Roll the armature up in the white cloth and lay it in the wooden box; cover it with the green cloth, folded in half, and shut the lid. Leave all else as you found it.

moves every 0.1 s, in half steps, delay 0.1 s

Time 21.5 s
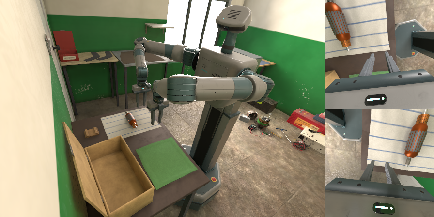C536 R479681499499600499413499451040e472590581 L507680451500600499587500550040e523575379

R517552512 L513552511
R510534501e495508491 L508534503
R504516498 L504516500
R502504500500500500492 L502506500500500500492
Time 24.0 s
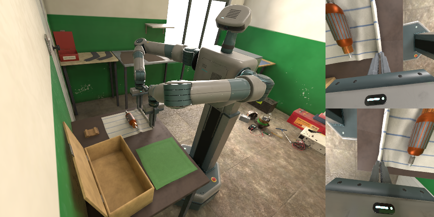C536 R473682497500600500413500451007e469588577 L499682449500600500587500549008e524574376

R437434460e479470470 L437436460
R430446456e475474464 L428446457
R424466453e472482455 L422466453
R420486453e471494447 L422488453
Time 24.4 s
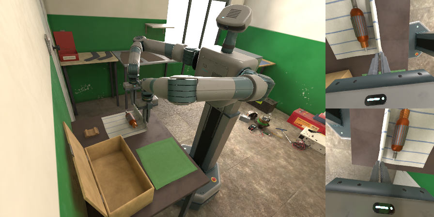C536 R461671490500600500413500451007e465584571 L487671442500600500587500549008e526570373

R426510455e471504443 L426510453
R433526460e474506450 L433528460
R449540469 L451540469
R464546479 L466546477
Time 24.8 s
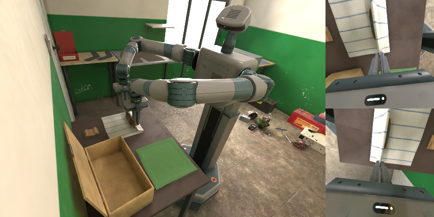C536 R447673482501600500413501451007e461584562 L474673434501600500587499549008e525576374

R477542484 L479542484
R485532489 L485532489
L493518493
R498506498500500502513 L498506498500500502512
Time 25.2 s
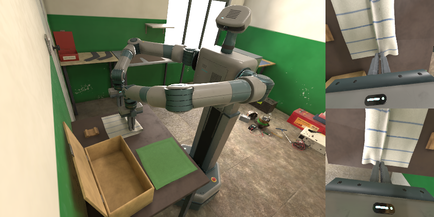C536 R442680479500600500413501451007e459587558 L469680431501600500587499549008e524581375

R502498500 L502498500
R504494500500500500520 L502494500500500502519
R502492500 L502492498
R502490498 L502490498500500500500
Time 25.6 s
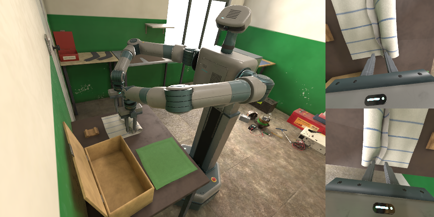C536 R442681479500600500413500451040e459587558 L469680431500600500587500549040e524580375

R500480498 L500482498
R500468496 L500468496
R505448492 L505444490
R519436486 L518424482e514446477
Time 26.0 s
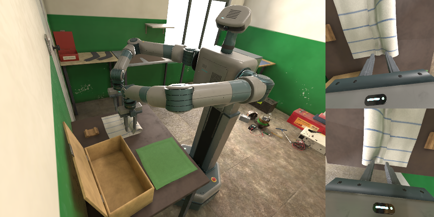C536 R442677479500600500413500451040e459585559 L468677431500600500587500549040e525577374

R550450476 L547426464
R581474467 L575438448
R604498461 L598454438
R610506460 L604458435
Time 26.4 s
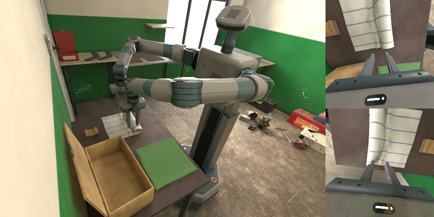C536 R451669474500600500413500451040e458583556 L477665424499600500587501549040e532566362

R606510461e484510456 L602464439
R597508467e484506454 L593468444
R575506475e487506463 L572476458
R552504483e491504471 L551484472
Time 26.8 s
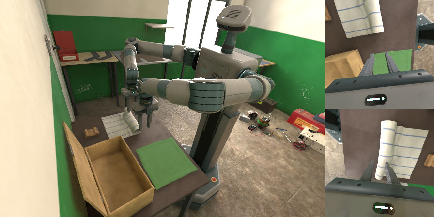C536 R469671467500600500413500451040e455585548 L494658413499600500587501549040e543559349

R527502492 L527490486
hold
hold
hold
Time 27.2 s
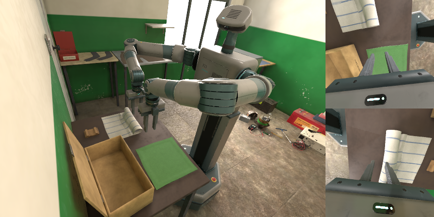C536 R474672466500600500413500451040e455585546 L498657411500600500587500549040e545558347

hold
L504500498
R502498498
R502500498
L502500498
hold
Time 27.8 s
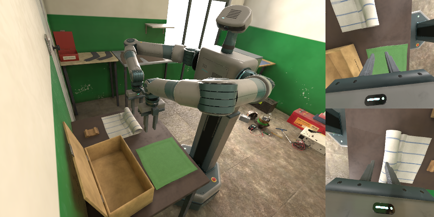C536 R474672466500600500413500451040e455585546 L498657410500600500587500549040e545558346

hold
hold
R502510498 L511500489
R500520498 L522504476
R498526498 L540508453
